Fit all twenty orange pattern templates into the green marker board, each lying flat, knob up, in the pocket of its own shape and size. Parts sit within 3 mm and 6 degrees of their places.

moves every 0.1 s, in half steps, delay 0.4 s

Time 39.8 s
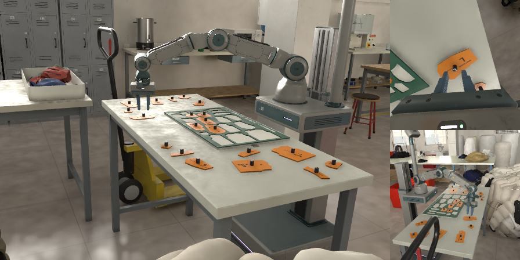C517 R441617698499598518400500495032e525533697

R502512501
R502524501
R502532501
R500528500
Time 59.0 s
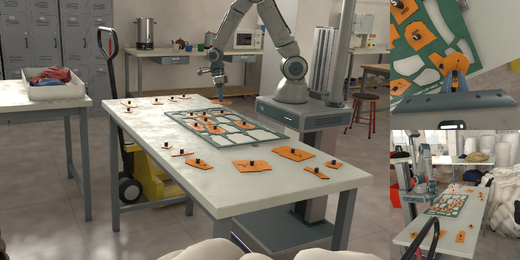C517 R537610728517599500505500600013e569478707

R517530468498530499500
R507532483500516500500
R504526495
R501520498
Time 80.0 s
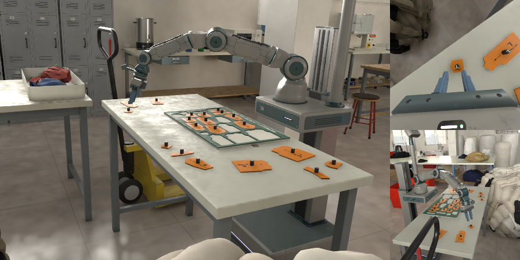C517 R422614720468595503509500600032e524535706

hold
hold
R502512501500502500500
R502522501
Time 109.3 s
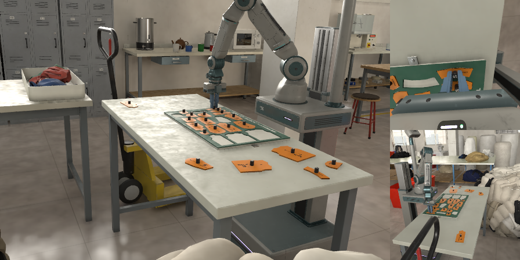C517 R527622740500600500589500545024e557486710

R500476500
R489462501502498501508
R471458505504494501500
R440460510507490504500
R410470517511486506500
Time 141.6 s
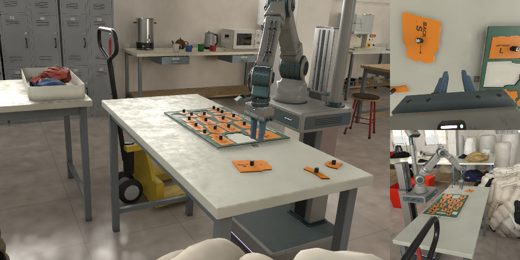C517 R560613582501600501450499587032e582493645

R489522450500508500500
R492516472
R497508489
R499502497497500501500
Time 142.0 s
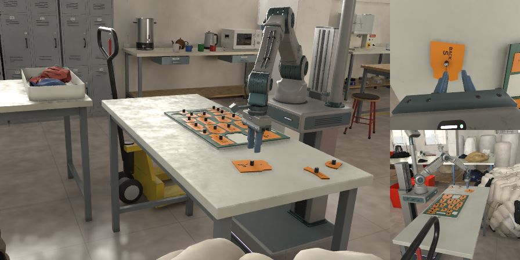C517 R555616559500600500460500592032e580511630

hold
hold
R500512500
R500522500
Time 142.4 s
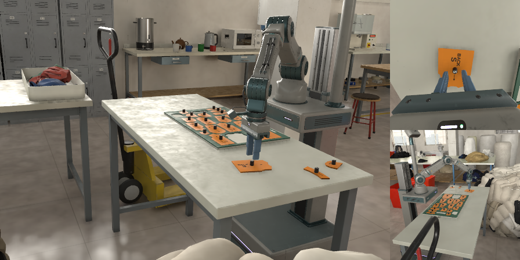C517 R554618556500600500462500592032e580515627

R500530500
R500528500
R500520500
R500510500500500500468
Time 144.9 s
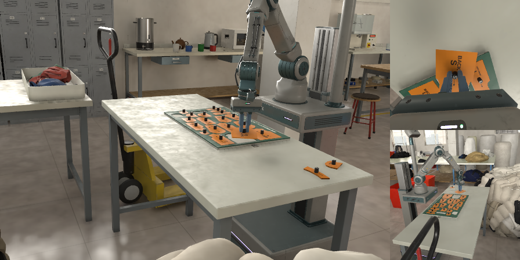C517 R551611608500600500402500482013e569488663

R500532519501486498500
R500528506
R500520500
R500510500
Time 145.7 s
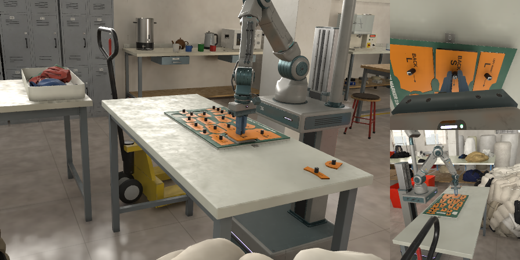C517 R550620625500600500419500442013e563488672

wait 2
R501502498
R501506498
R501510498
R501510498
R500508500
R500506500
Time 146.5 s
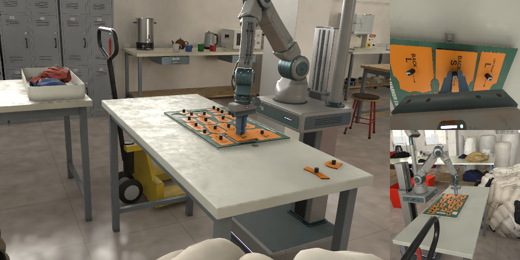C517 R550620625500600500419500442013e563488672

hold
hold
hold
R499500502500500500511
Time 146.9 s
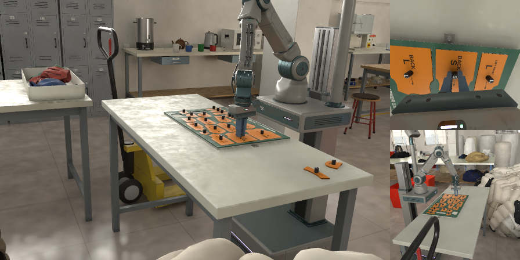C517 R550622625500600500419500442013e562489671

hold
hold
hold
R500492500
R500478500
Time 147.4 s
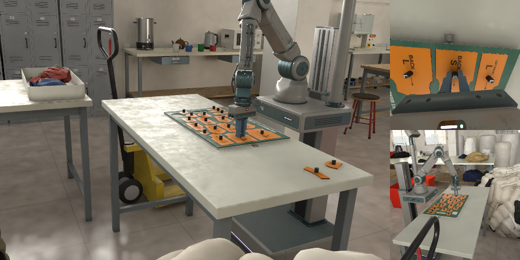C517 R550622625500600499419500442024e562489671

R508466494500500500508
R523464482
R547468465
R568474444
R585480433502502501500
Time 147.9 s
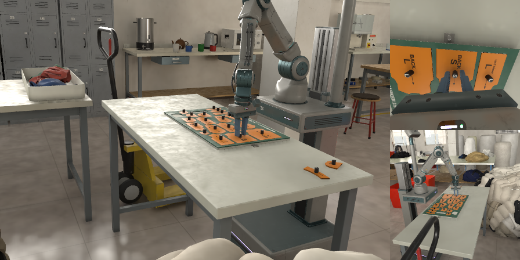C517 R550620625500600500419500442024e564487673

R593486425
R597490422500502500500
R598494422
R596496424500502500500
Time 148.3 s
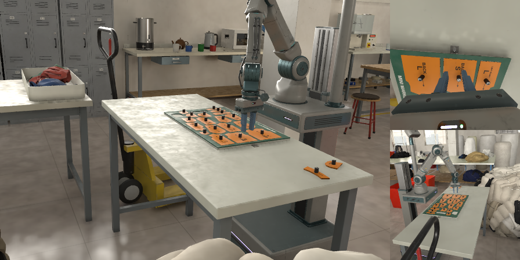C517 R561613617500600500419500442032e571484668

R598498424500502500500
R598502422
R597504422498502499500
R597506422
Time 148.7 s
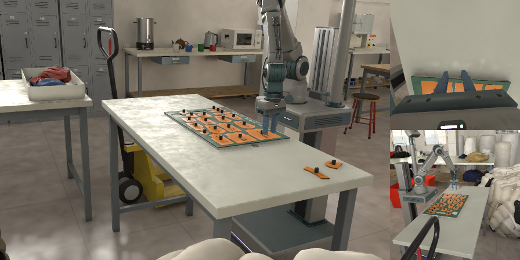C517 R578612603500600500418500443032e577485659

R597506422498504499500
R595508426e542540442
R590508430e541542446
R576512440e539540452
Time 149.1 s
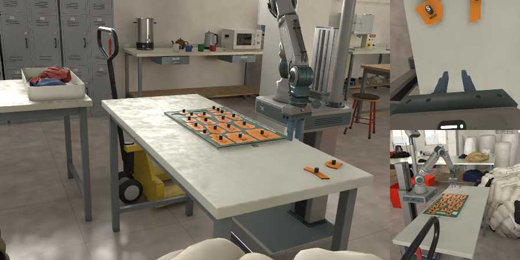C517 R600612585500600500417500444032e588491644

R557520453499502502500e534536459
R537522470
R520518483
R508508494
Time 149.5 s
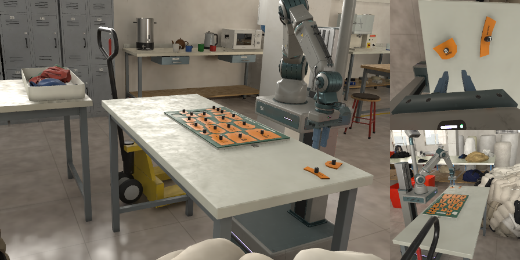C517 R617613572500600500416500445032e594497635

hold
hold
hold
R500500500
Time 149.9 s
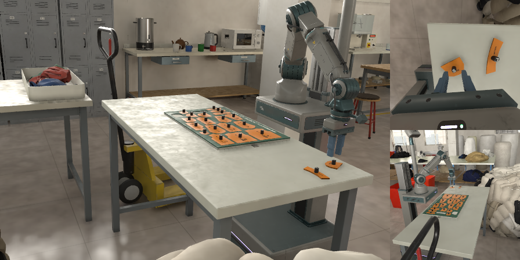C517 R627618565499600500416500446032e600504628

R500506500
R501518503
R501526503
R501530503
R499524502
R500516500
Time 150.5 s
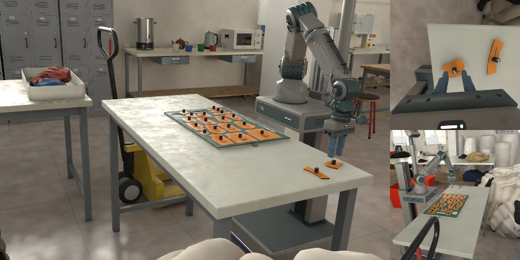C517 R627618565500600500416500446032e600504628

R500506500498500499468
hold
hold
hold
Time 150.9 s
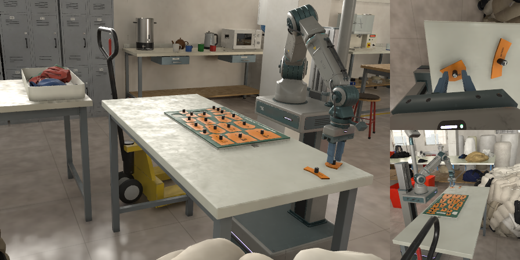C517 R627623565500600500416500446032e600507626

R500490500
R500476500
R493462508500504500500
R478454522500510500500
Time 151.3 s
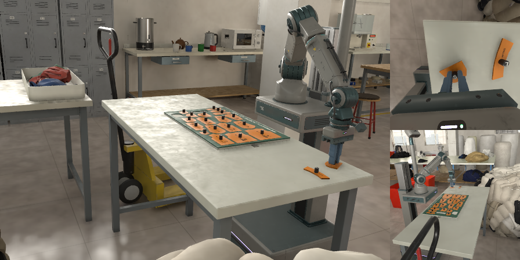C517 R627624565500600499416500446013e600507626

R454452544501518498500
R430454566503528499500
R413462581502534501500
R406474590502538501500
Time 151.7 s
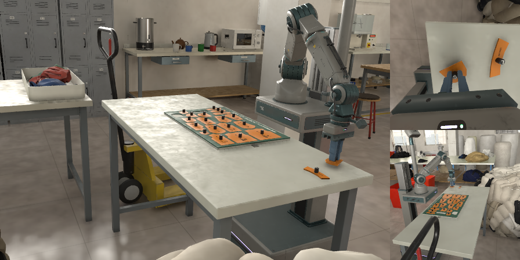C517 R626619566500600499415499448013e599502630

R403484593500540500500
R402490595500540500500
R402490595500540500500
R405490593502540501500
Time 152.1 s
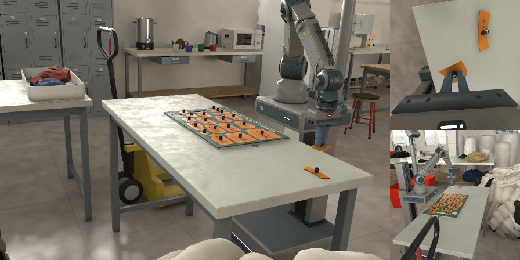C517 R614611577500600500407500462013e595493639

R405492593502540501500
R405494593500540500500
R403494593500540500500
R403494593500540500500
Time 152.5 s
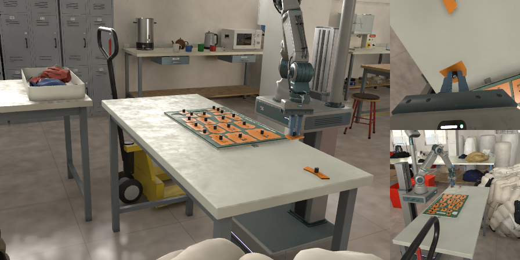C517 R594609596500600499401500490013e590483654

R404496591502540501500
R403498593502540501500
R403498593500540500500
R403500593500540500500
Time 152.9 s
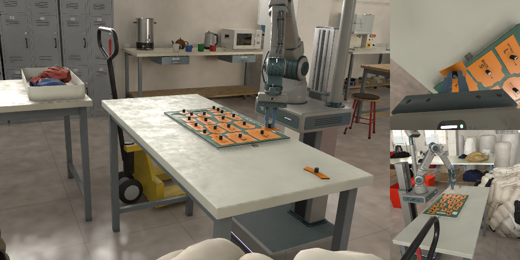C517 R574607615500600499402500518013e586478667

R404500591500540500500
R404502591502540501500
R404504591502540501500
R403506593500540500500
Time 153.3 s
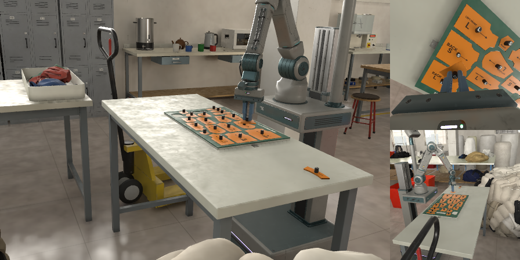C517 R552607636500600500412500548013e580476679

R403506593500540500500
R403508593500540500500
R404508591501540503500
R404510591501540503500
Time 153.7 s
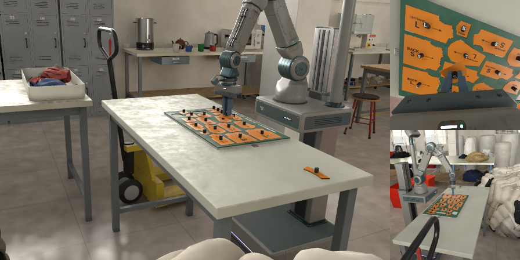C517 R535607652500600500427500568013e574477685

R404510591502540501500
R401512592500540500500e445536539
R404512589500540500500e447538540
R412510585499538502500
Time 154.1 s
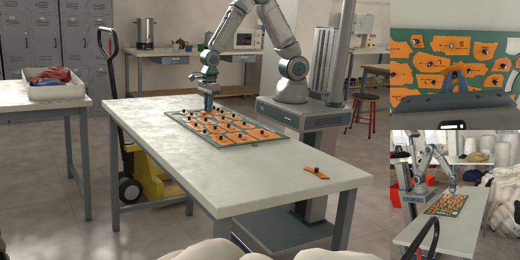C517 R515609671501600500449501586013e565481692

R425514570501532503500
R442520555502524501500
R461528536500514500500
R479530519500508500500
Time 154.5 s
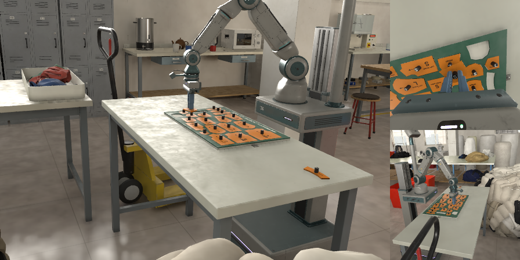C517 R495611690501600500475500597013e554488699

R491528508
R497524501
R500516500
hold
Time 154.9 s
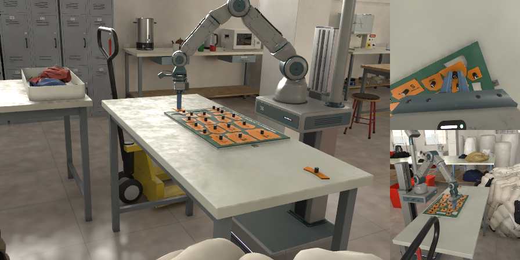C517 R482615702501600500493500600013e546496703

hold
hold
hold
hold
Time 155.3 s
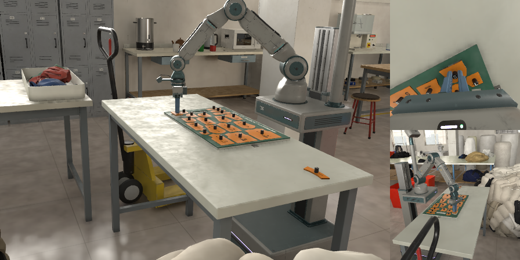C517 R481620703500600500494500600013e543499704

R500502500
R500506500499498502500
R500510500
R500512500500498500500
R500510500
R500506500
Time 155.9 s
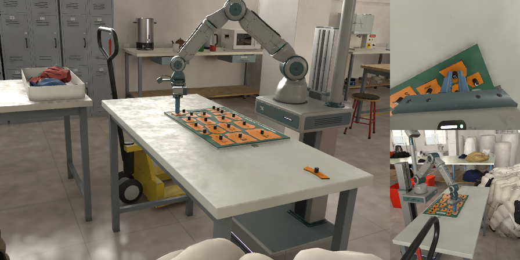C517 R481621703500600500494500600013e543499704

hold
hold
R500502500500500500511
hold
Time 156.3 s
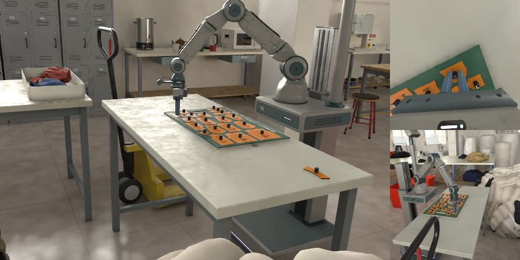C517 R481622703500600500493500600013e542500704

hold
hold
R500490500
R500476500
R507466490500498500508
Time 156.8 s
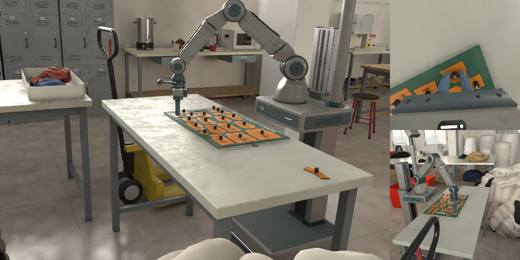C517 R481623703500600500493500600024e542500704

R521464475500496500500
R539468450500490500500
R557472426500486500500
R572478407500482500500
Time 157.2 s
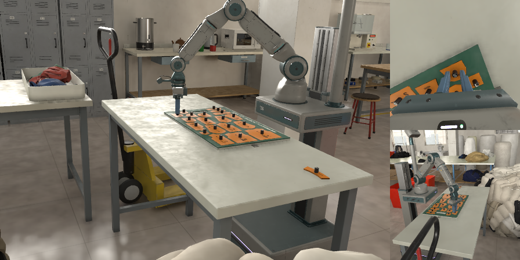C517 R482619702500600500492500600032e544498703

R579484399500480500500
R582486396500478500500
R584488395500478500500
R584490395500478500500
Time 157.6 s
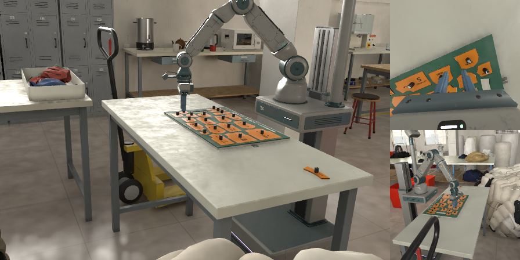C517 R490614691500600500485500599032e550492700

R584492395501478498500
R582492394501478498500
R582492394500478500500
R582494394498480499500
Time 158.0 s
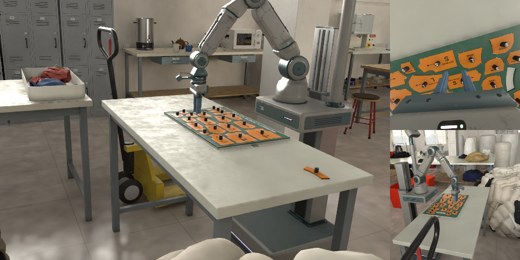C517 R509611667499600500469500595032e562484687

R582494396498480499500
R582496396500478500500
R582496394500478500500
R582498394500478500500
